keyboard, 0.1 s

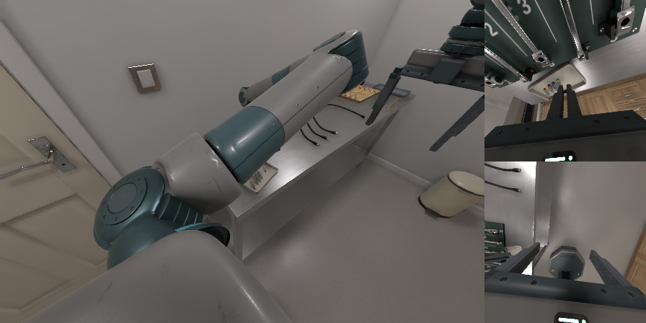R 395 223 345, 0 100 0, 59 0 -81, 128. L 80 460 490, 20 82 -53, 94 0 35, 8. Camera 517, 0 69 73, 100 0 0

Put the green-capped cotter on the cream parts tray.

L> x8
